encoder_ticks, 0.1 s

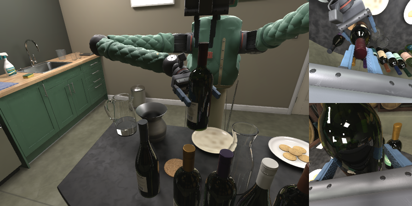R joints 100 49 -101 119 27 -32 -107, 827 -51 323, 74 60 -30, 63 -78 0, 105. L joints 114 17 -89 79 110 -101 -119, 814 -60 493, 1 -1 -100, 5 100 -1, 29. Torso joints 734. Camera 1361 -49 577, -85 -27 -45, -27 96 -5
3182,2604,904,3404,2354,1686,829,105,3340,2245,1037,2951,3302,899,697,29,734

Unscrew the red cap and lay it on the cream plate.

3181,2603,905,3402,2352,1685,830,105,3341,2244,1038,2948,3303,897,696,19,735
